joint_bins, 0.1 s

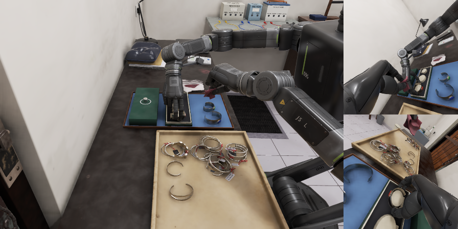R joints 89 24 -81 71 108 -67 -49, 562 -28 41, -4 0 -100, 0 100 0, 61, tips 15 9 124, 24 85 126, 7 85 126, -10 42 56, -22 42 51. L joints 72 63 -56 130 73 -34 14, 458 85 200, 33 -47 -82, -47 67 -58, 0, tips 16 -38 125, 16 -54 126, 6 -45 63, -10 -43 56, -22 -42 51. Torso joints 185. Base. Camera 601 750 543, -2 -83 -55, -100 0 2

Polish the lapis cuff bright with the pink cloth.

130 133 127 139 124 133 144 188 128 124 128 128 132 128 128 132 128 128 127 130 128 128 129 128 128 128 128 128 128 128 0 128 128 128 128 128 128 128 128 128 128 128 128 128 128 128 128 128 128 128
